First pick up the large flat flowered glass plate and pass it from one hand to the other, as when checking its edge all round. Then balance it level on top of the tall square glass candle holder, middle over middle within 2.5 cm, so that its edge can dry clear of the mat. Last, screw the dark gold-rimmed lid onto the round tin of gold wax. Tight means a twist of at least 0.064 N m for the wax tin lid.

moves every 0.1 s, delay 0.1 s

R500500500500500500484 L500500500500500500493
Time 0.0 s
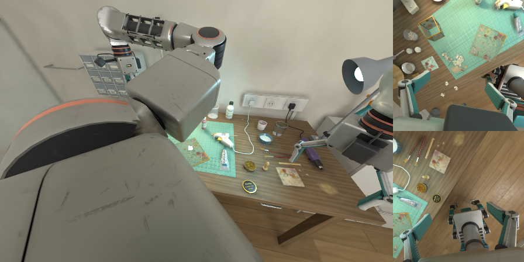C540 R587582302500600500556500417144e613511222 L432568398500600500556500417144e510516367

R498507502503500502500 L504505500500502498500
R494517505507500504460 L511513500500506495482
R489530508512501507474 L519523500499510492500
R484540511516501510471 L526530500499514489488
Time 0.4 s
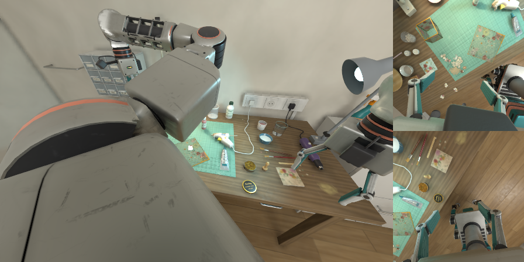C540 R586585303498600504556505417103e615513221 L434571398503600500553498415125e510516367

R480546513519501512500 L531536500499516487500
R478548514520501513470 L533539499499517485488
R476547513521501513500 L534540499500517485500
R474546512521501513500 L534540499500517485487
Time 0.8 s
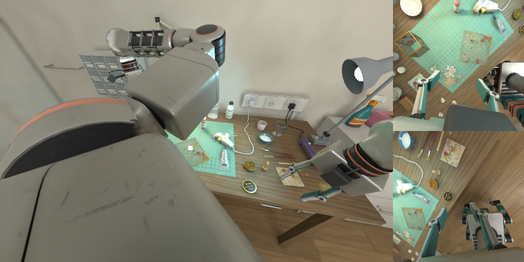C540 R579600307485596525553529420060e623530216 L444583398518598496536490407101e510515366

R471545511522501514500 L535541499501518485500
R469543509522501514500 L536542499501518485487
R467542508522501514500 L537543498502518485500
R464540506521501513500 L538543498502517485494
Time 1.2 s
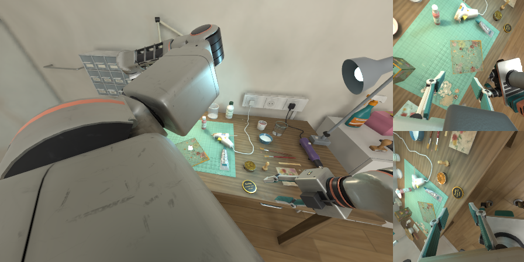C540 R570615311472584547546555430060e628551207 L456597397534594491513486402076e508515367

R460538504521501513500 L538545497503517486500
R457535503521501513500 L539546497503517486500
R454533501522501513500 L540547496503517486500
R451532500522501513500 L541547496504517486500
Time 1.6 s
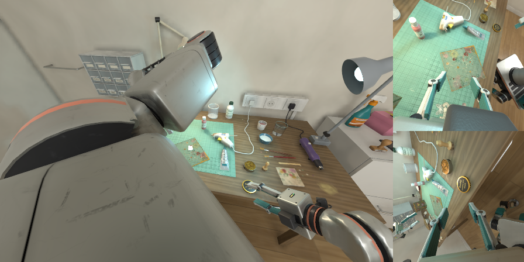C540 R557628313461565565535576445060e625575199 L469612396546587485491488401070e506519370

R448530498522502513500 L541548495504517486500
R445529497521502513500 L542548495505518486500
R443527495521502513500e437578465 L536548495504515488500
R441526494521501513500e429572467 L528548497503511491500
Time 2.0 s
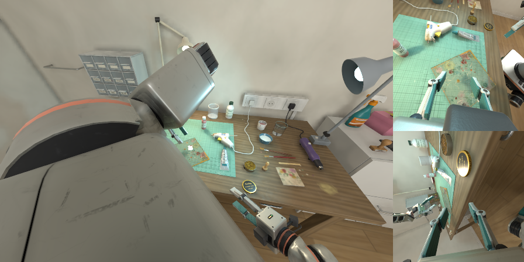C540 R539638313454541579522591465060e613601189 L483628395557579478469496405071e505526373

R439525493521501513500e428561471 L516543498502507495500
R438524493522502513500 L508533499
R444521494519502511500 L502522500
R454517494516502509500 L500515500
